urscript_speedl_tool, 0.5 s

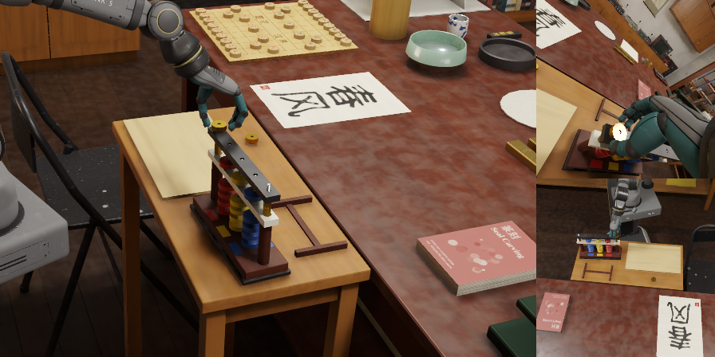R -38 755 1394, -2 100 0, 100 2 0, 31, tips 12 18 104, 20 61 105, 5 61 105. Base. Camera 944, 3 53 85, 100 -6 0

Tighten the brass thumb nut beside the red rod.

speedl(in_tool([0.003, -0.003, 0.001, -0.01, -0.02, -1.54]), a=5)
rq_move(157)
set_thumb([0.000, 0.000, 0.000])
set_index([0.000, 0.000, 0.000])
set_middle([0.000, 0.000, 0.000])
set_base([0.000, 0.000, 0.000])
